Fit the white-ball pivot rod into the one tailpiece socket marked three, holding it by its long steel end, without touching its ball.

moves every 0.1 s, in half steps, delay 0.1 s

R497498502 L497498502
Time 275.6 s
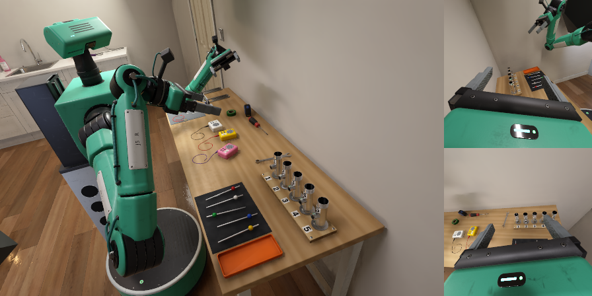C534 R486569405578551537543500410110e438615329 L498578519514507401408538490110e424637587

R497494502 L497494502
R497484502e500486500 L497484502e502486499
R497470502e500472500 L497470502e501470497
R496456500e500458500 L496456500e502458499
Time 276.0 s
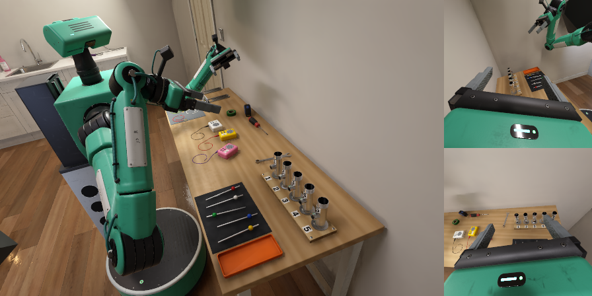C534 R486567405577551537543500410110e438614329 L498575519514508401408538490110e425636587

R496448500e497446495 L496448500e504452500
R497448502e497448495 L497450502e504454500
R497454502e500456500 L498456501e502458499
R498456501e500458500 L498458501e502458499
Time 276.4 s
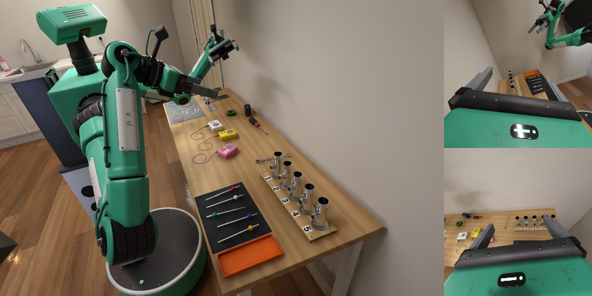C534 R486557405577551537543500410110e438603328 L498565519514508401408538490110e425626587

R498456501e500458500 L497456502e502458499
R497458502e500462500 L497458502e501460497
R497458502e500462500 L497458502e501460497
R497458502e500460500 L497458502e502460499
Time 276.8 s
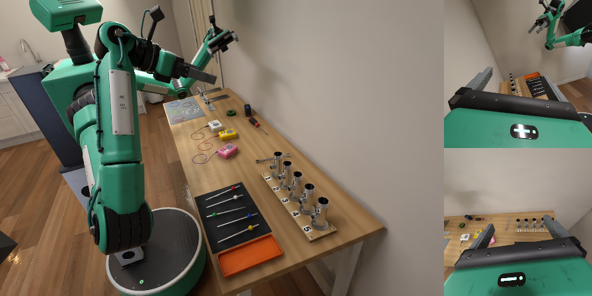C534 R486547405577551537543500410110e438594329 L498556519514508401408538490110e425617587

R496458500e499460498 L497460502e502460499
R496460500e498462501 L497462502e500462500
R497466502e500470504 L496466500e499464498
R497476502e501484506 L496476500e496472498
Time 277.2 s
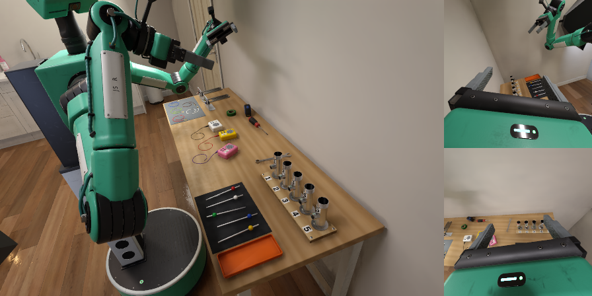C534 R486539405577551537543500410110e438585328 L498547519514508401408538490110e425608587

hold
hold
hold
hold
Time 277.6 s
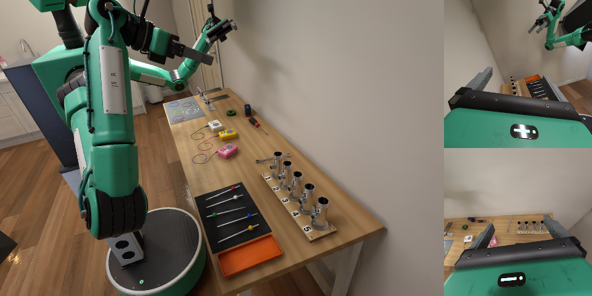C534 R486537405577551537543500410110e438583330 L498545519514508401408538490110e424605587

L497496502
hold
R499500503
R506504503501504502500
R515508505501506502500
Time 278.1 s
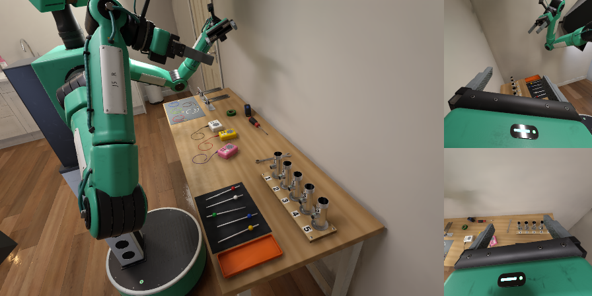C534 R486538405577551537543501410110e438583329 L498545519514508401408538490110e424605587

R523514507502508503500
R531524510503512505500e499496498
R538532510503514505500e500496500
R544540511503516505500e499496498
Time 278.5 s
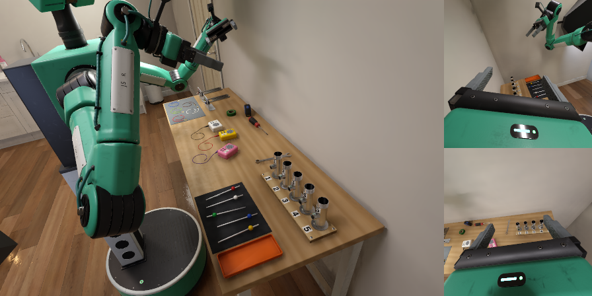C534 R493542406578553532536503407110e438582329 L498545519514508401408538490110e424605587

R547548512502518503500e495490496
R548558511500520504500e493486492
R548568511500520504500e498488497
R547578509499520503500e494492494
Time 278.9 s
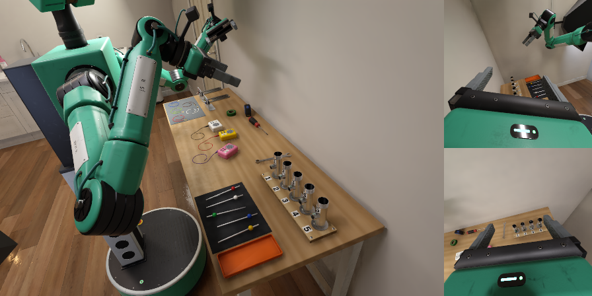C534 R504555409580556521522505403110e437580328 L498545519514508401408538490110e424605587

R543588510498518501500e493490495
R536596509497516499500e491488493
R527604507495514499500e494490494
R519610505494512497500e494490494
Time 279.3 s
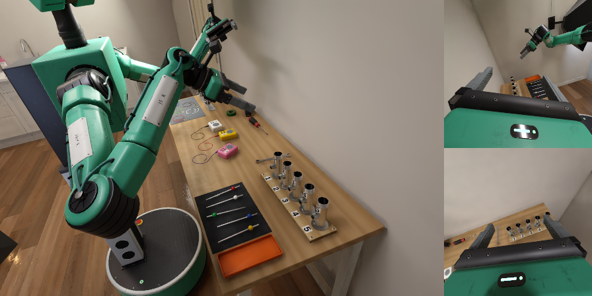C534 R514576411581557509509504400110e435578327 L498545519514508401408538490110e424605587

R507614505494508497500e494488494
R493618504495504499500e493490495
R480618502495500499500e491494496
R469618502495498499500e493494495
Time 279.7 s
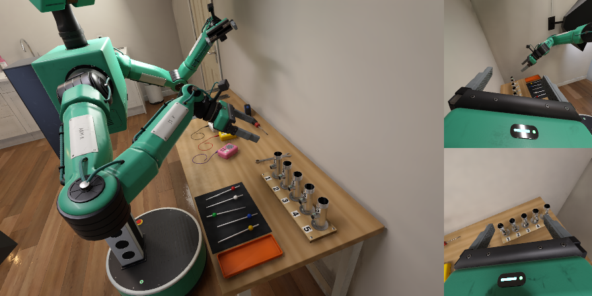C534 R515602412583556502503499400110e434575325 L498545519514508401408538490110e424605587

R459614501496494500500e493492495
R449608500497490502500e490492494
R438604501499488505500e491494496
R431596501500488507500e493492495
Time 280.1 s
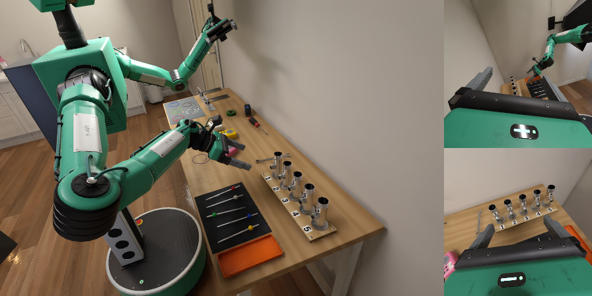C534 R505627412582557505509496401110e431573324 L498545519514508401408538490110e424605587

R427586499500488507500e494490494
R425576498500486507500e494492497
R426566497501486509500e493490495
R428558496502488511500e494492497
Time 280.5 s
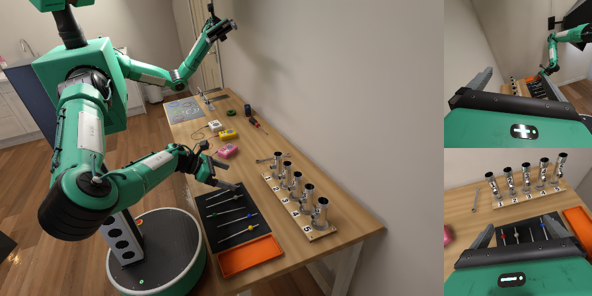C534 R489646411578561513519496402110e430571322 L498545519514508401408538490110e424605587

R435546496502490508500e494494497
R445536497502492508500e496494498
R455528498500494507500
R467518499500494504500
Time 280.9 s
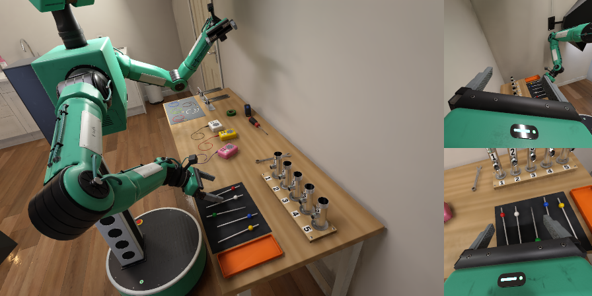C534 R476656410573566519526499404110e428569322 L498545519514508401408538490110e424605587

R478508499
R490502499
hold
hold
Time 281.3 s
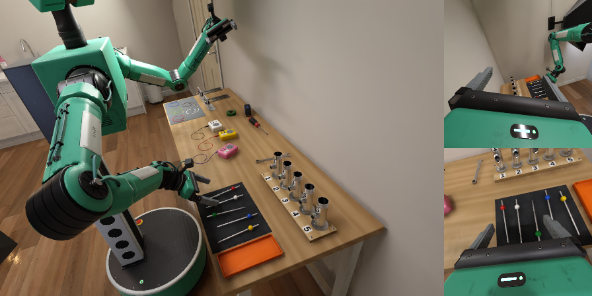C534 R473658409572566521529500404110e428568321 L498545519514508401408538490110e424605587

hold
hold
hold
R497496502
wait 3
R502510503501500502460
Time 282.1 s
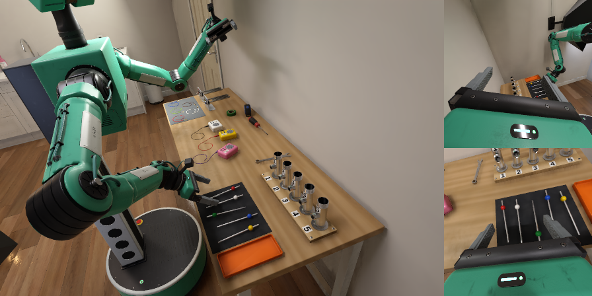C534 R473658410572567521528500404110e428568321 L498545519514508401408538490110e424605587

R506524506501500502460
R509532507500500500460
R510536506498500501460
R510536506498502501460
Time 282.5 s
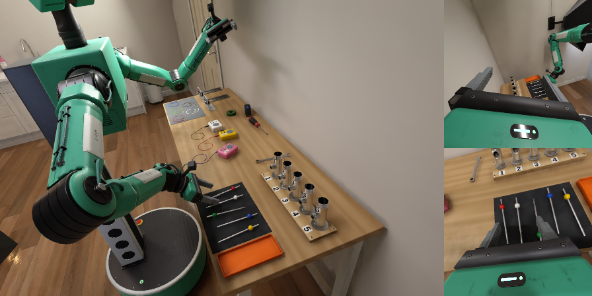C534 R474662410571567521528500404070e428573322 L498545519514508401408538490110e424605587

R509534507500502500479
R507528505
R505524504
R504520502
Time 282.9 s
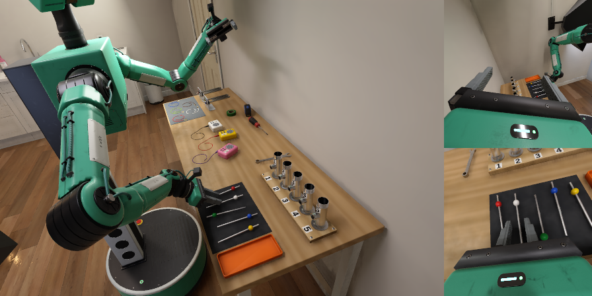C534 R477670411571567521528500404028e428580324 L498545519514508401408538490110e424605587

R501514502
R501506502
R498500501
hold
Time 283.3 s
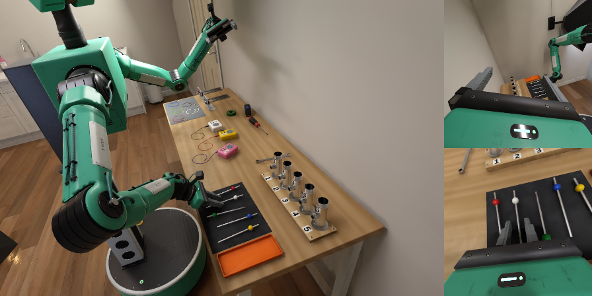C534 R478674412571567521528500404028e428583325 L498545519514508401408538490110e424605587

hold
R497498502500500500472
hold
R498498501
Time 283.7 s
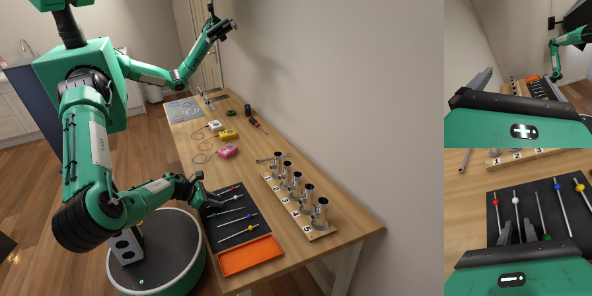C534 R478674412571568521528500404016e428583325 L498545519514508401408538490110e424605587

hold
hold
hold
R498480501
R500462500
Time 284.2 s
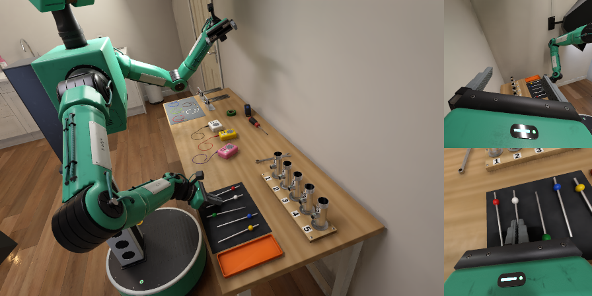C534 R478674412571568521528500404004e428583325 L498545519514508401408538490110e424605587

R515444494
R533436485500498500500
R557452471498496501500
R576474463498496504500
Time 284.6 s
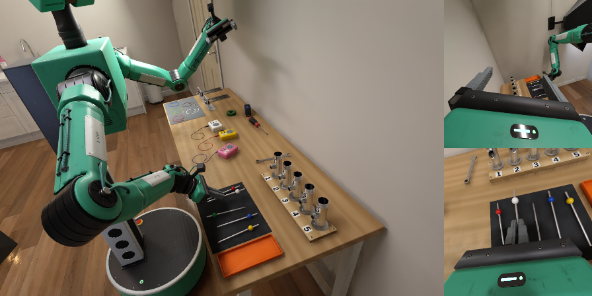C534 R482663410571568521528500404004e429574323 L498545519514508401408538490110e424605587

R585486459
R585488459499496503500
R581488464499496503500
R573490471499498503500
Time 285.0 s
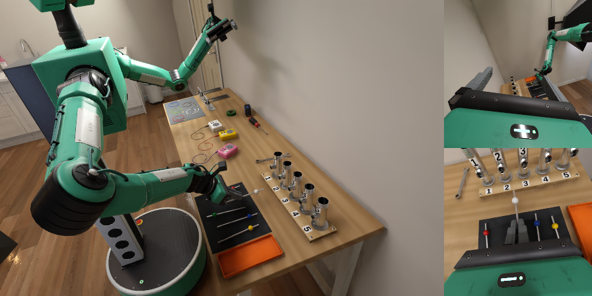C534 R500660401568570522531500405004e430566322 L498545519514508401408538490110e424605587

R555492487
R535494500
R518498503
R506498503
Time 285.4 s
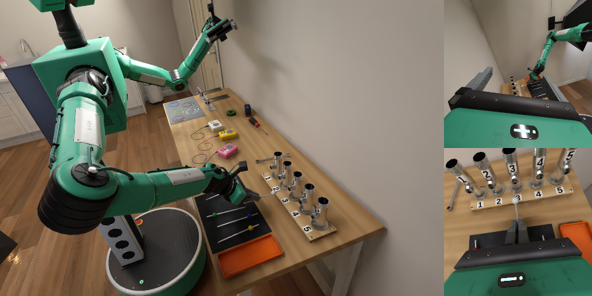C534 R513659398567571523532500405004e431567323 L498545519514508401408538490110e424605587

hold
hold
R498498501
hold
hold
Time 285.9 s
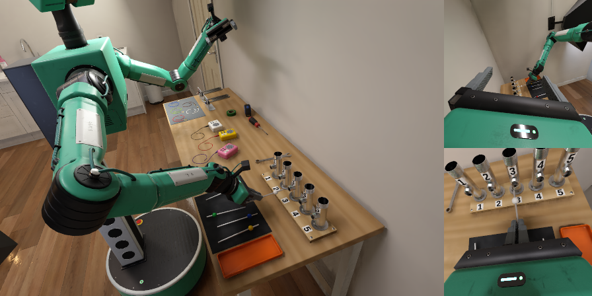C534 R514659398567571522532500405004e432568323 L498545519514508401408538490110e424605587

hold
R510498501
R524498502498500501500
R529498506
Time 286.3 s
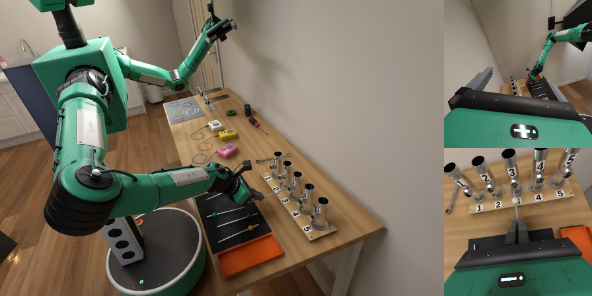C534 R516659398567571522532500405004e432569323 L498545519514508401408538490110e424605587

R527498507
R526498508500502500500
R524498509
R519496509
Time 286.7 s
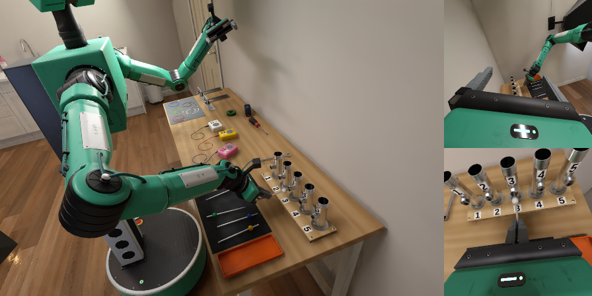C534 R523659400566572522531500405004e435573325 L498545519514508401408538490110e424605587

R516496507
R513496506
R513496506
R515498505
